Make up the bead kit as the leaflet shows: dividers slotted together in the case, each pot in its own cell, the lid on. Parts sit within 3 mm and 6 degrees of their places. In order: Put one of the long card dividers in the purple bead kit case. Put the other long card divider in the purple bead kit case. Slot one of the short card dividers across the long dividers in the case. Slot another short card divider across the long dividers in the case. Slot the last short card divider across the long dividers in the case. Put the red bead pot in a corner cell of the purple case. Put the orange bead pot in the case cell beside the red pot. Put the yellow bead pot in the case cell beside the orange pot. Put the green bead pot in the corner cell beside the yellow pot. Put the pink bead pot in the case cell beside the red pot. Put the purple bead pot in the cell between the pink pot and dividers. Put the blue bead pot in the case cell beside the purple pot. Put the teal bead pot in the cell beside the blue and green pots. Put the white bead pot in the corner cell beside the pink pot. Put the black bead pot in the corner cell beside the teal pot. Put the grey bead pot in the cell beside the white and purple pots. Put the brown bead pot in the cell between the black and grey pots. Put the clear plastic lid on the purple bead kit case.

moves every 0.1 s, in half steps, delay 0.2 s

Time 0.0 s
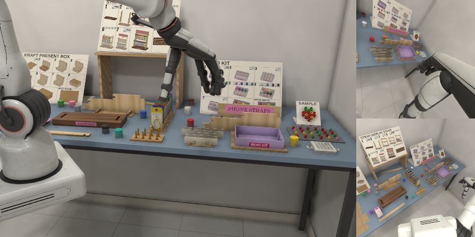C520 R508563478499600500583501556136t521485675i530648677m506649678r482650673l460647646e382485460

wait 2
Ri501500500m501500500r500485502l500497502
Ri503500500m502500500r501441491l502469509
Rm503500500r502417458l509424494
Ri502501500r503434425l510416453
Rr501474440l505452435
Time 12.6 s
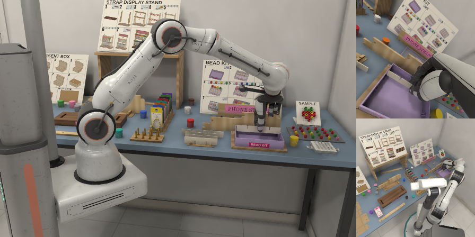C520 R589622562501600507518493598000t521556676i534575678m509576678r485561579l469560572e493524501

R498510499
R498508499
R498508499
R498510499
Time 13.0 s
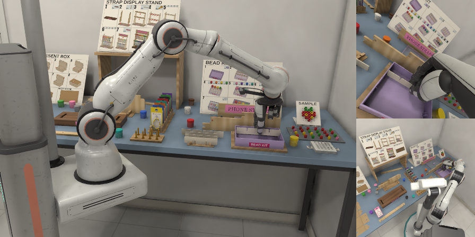C520 R589625562501600507518493598000t521556676i534575678m509576678r485561579l469560572e494524501

R498510499
R498508499
R498508499
R498510499
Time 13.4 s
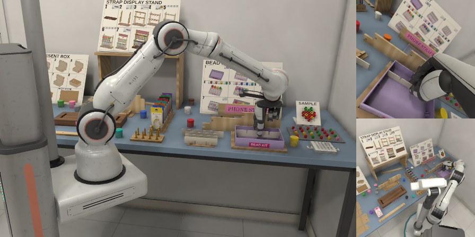C520 R589627562501600507518493598000t521556676i534575678m509576678r485561579l469560572e494525502

R498510499
R498508499
R498504499
hold
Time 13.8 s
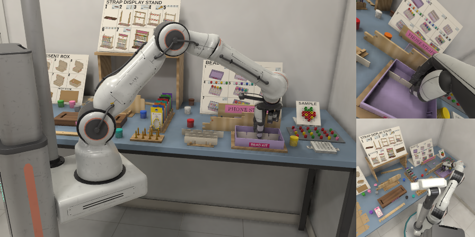C520 R589630562501600507518493598000t521556676i534575678m509576678r485561579l469560572e495526502

hold
Rt501505499i500497499m500498499
Rt500501500i500499500m500499500
Rt500499500i500501500m500501500
Rt500499500i499502500m500502500
Rt500498500i500502500m500502500
Rt500497500i500503500m500503500
Ri500504500m500503500r500499501l500499501
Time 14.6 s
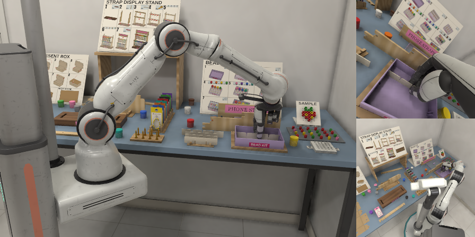C520 R589630562501600507518493598002t521554676i534577678m509578678r485561579l469560572e495526502

Rt500499500m500503500r500497503l501498503
Ri500502500r500498503
Rm500502500r500499502
R500492500r500501502l500500501
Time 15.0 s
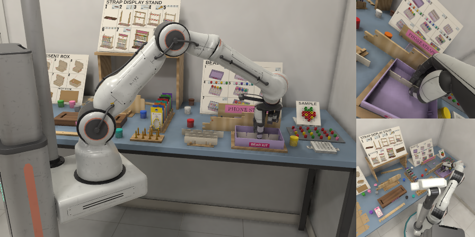C520 R589630562501600507518493598007t521552676i534581678m509580678r485559582l469558575e495526502

R500474500l500500501
R497452501m500502501
R493434500m499500500r500500503l501499503
R481432500499500502500t500499500m500499500r500497505l501498504
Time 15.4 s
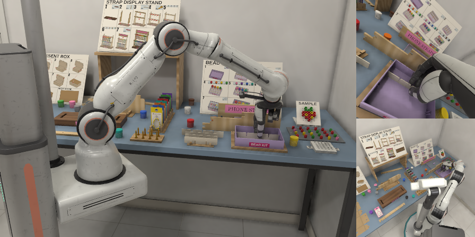C520 R589625562501600507518492598009t521552676i534581678m509582678r486559584l469558576e494524501

R456446504m500499500r500497505l501498504
R431462510497498501500r500498504l501498504
R411474512496498500500r500500503l501500502
R401482513495498501500r500500503l501500503
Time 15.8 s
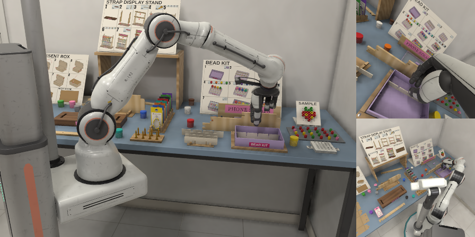C520 R580613563501600507518493598009t521551677i534581678m509582678r486556590l469555581e484517500

R396490515r500501502
R399496514496498502500r500501502
R394500514
R397504513496498502500
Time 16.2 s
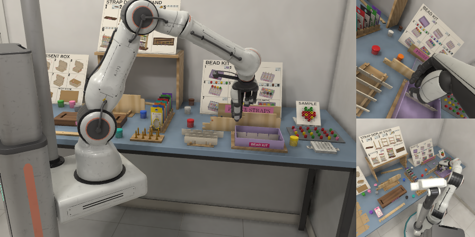C520 R558611566501600504517496598009t521551677i534581678m509582678r486557593l470555584e467508499

R401510513
R407520512498498503500
R430534507496498502500
R455542506
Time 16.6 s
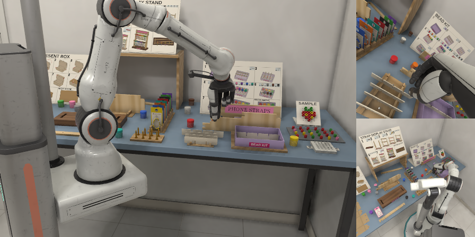C520 R537614569501600501516499599009t521551677i534581678m509582678r486557594l470555584e452504495

R480542502
R493534500
R501518498
hold
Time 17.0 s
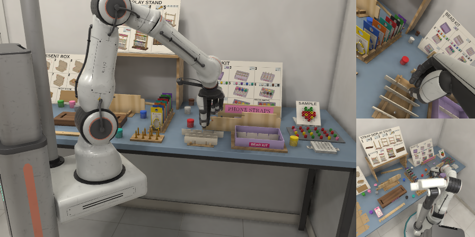C520 R531623570500600500516500599009t521551677i534581678m509582678r486557594l470555584e452504496

hold
R498498499
R498500499
R498506499
R500514500
